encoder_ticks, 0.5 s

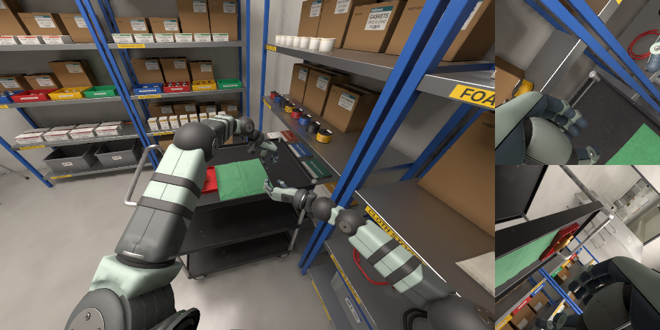R joints 74 13 99 80 16 -10 162, 562 194 975, 73 66 -14, -68 73 -10, 30, tips 13 18 104, 18 60 105, 3 60 105, -10 61 102. L joints 122 15 -14 53 -49 -35 -23, 654 261 989, 2 -2 -100, -71 70 -3, 24, tips 12 -21 104, 18 -58 105, 4 -58 105, -11 -58 102. Torso joints 686. Head 32 39. Camera 129 46 1430, 66 41 -63, 52 -85 0
2887,2191,3173,2955,2225,1938,3886,30,13,18,104,18,60,105,3,60,105,-10,61,102,3437,2221,1887,2655,1487,1646,1786,24,12,-21,104,18,-58,105,4,-58,105,-11,-58,102,686,2407,2491

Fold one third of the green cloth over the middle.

2889,2191,3169,2954,2222,1936,3888,29,13,19,104,18,60,105,3,60,105,-10,60,102,3434,2220,1884,2648,1480,1646,1793,25,13,-21,104,18,-58,105,3,-58,105,-11,-58,102,661,2407,2491
